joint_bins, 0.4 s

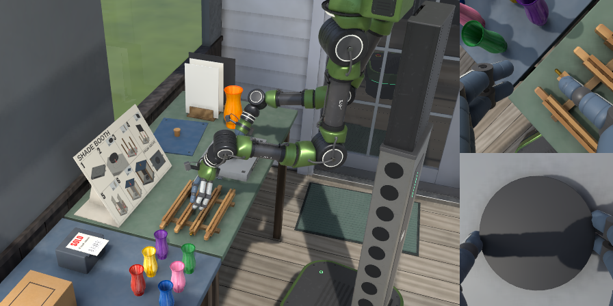R joints -15 11 71 43 -64 74, 572 -21 875, 35 6 -93, 17 -98 0, 101, tips 0 -60 146, 12 59 147, -12 58 146. L joints 37 -6 110 21 -78 91, 427 494 987, 9 49 -87, 74 -62 -27, 45, tips 0 31 145, 12 -30 147, -12 -30 147. Torso joints 790. Base. Camera -376 1708 2123, 41 -73 -54, -87 -49 1

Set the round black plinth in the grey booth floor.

128 128 128 128 128 128 176 128 125 128 128 130 128 128 131 128 128 129 127 128 128 131 92 128 128 128 128 128 128 128 128 128 128 128 128 128
